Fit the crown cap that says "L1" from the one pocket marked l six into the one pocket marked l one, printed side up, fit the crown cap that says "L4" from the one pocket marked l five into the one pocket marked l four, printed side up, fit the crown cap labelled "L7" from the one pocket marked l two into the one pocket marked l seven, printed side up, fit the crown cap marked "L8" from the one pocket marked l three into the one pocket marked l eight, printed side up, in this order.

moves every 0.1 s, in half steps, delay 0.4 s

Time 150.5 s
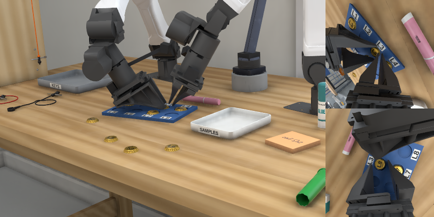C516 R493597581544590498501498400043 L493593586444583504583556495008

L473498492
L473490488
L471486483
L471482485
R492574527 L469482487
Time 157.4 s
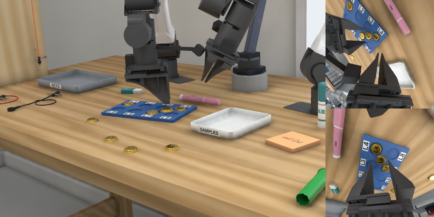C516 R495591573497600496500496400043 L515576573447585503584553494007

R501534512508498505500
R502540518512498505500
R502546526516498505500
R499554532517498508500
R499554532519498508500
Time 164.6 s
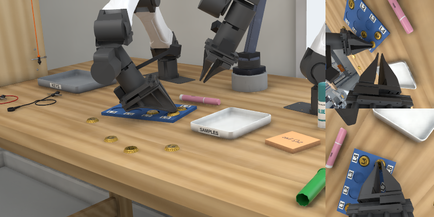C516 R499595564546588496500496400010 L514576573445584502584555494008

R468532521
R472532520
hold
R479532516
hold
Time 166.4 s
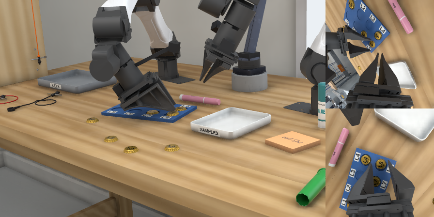C516 R499593565547588497501496400043 L513576573445584502584555494008

R506484499
R504502498500500500500
R504514500502500500500
R504520502
R506522505
R504520504
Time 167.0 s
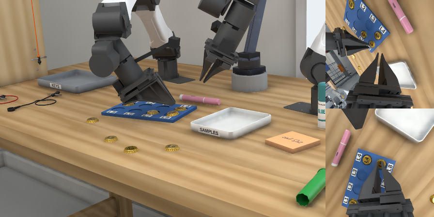C516 R500591565547588497501496400009 L513576573445584502583555494008

hold
hold
hold
hold
R502514502502500502500
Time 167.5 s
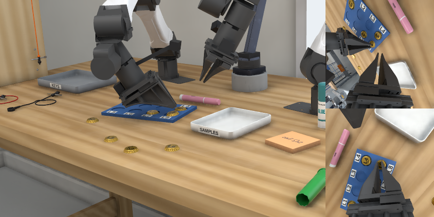C516 R500593565547588497501496400009 L513576573445584502583555494008

R500522502504500504500
R494538505505498508500
R489546509507498511500
R489542509
R487542509509500509500
R481542510509500511500
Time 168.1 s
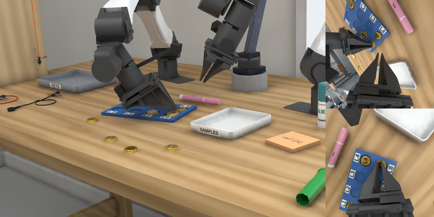C516 R500595565545589498501497400009 L513576573445584502583555494008

R473542512
R467540509507500513500
R463540509
R463540509
hold
R469538507
R473540508
hold
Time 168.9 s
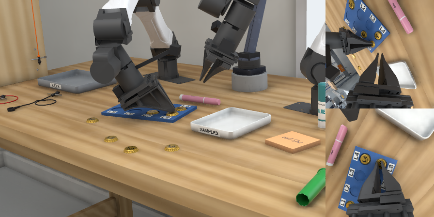C516 R498595565544590498501497400009 L513576573445584502583555494008

R481534506505500508500
R494508501502500504500
R506484497496500498534
R513476493496500498500
R513476493
R511480493
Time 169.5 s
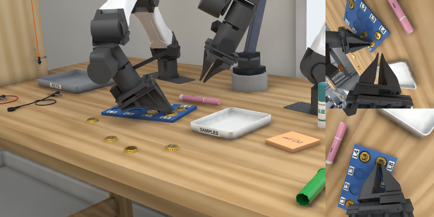C516 R497596565544590498501497400009 L513576573445584502583555494008

hold
R505484494
hold
hold
hold
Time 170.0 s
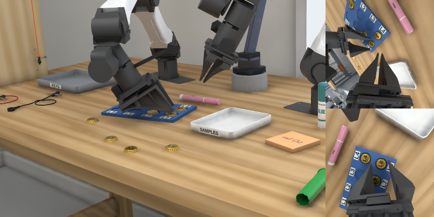C516 R499594565546589498501497400043 L513576573445584502583555494008

R502468496 L498484502
R502448496 L504476496
R504434498 L517480489
R504434500 L528488482
R504440502 L532494479500498500500
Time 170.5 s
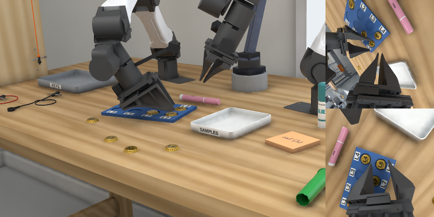C516 R499593565546589497501496400043 L513576573445584502583555495008

R504450500 L534498479
R502460500 L530500482
R502470498 L521502486
R504480498 L513502493
R502488498500500500500
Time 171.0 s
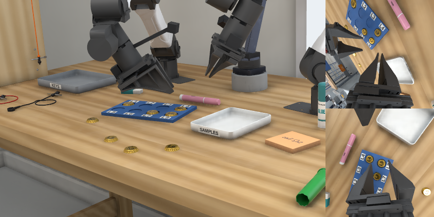C516 R499581564546589497501496400043 L518573570444583503583556495008

hold
L504502498
hold
R502502500
hold
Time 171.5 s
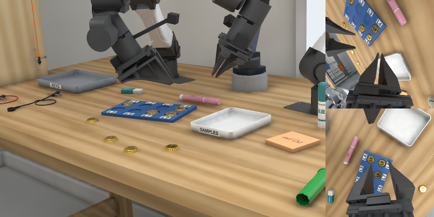C516 R499577564546589497501496400043 L521572568444583502583556495008

hold
hold
hold
hold
hold
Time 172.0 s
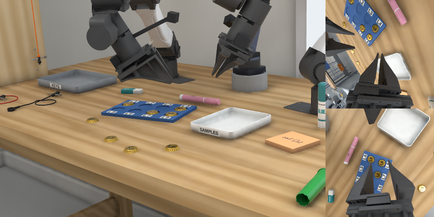C516 R499576564545589496501495400043 L521572567444583502583556496008

hold
hold
hold
hold
hold
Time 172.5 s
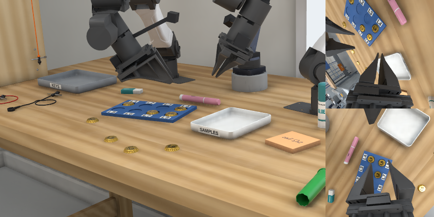C516 R499576564545589496501495400043 L521572567444583502583556496008

done
